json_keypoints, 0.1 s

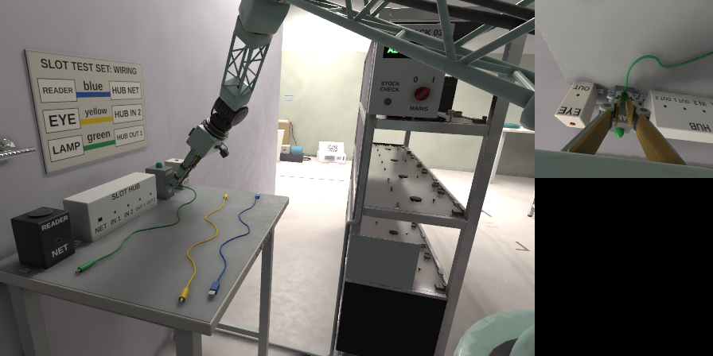R 826 -774 77, 62 0 -79, 0 100 1, 12. Base. Camera 234 176 418, 24 -93 -29, -96 -27 4
{"arm": {"points": [751.7, -774.8, 171.8, 825.7, -790.2, 77.3, 825.7, -758.2, 77.4]}, "base": [0.0, 0.0, 0.000]}

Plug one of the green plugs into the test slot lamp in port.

{"arm": {"points": [759.6, -774.7, 171.1, 834.5, -785.0, 77.4, 834.5, -764.5, 77.4]}}
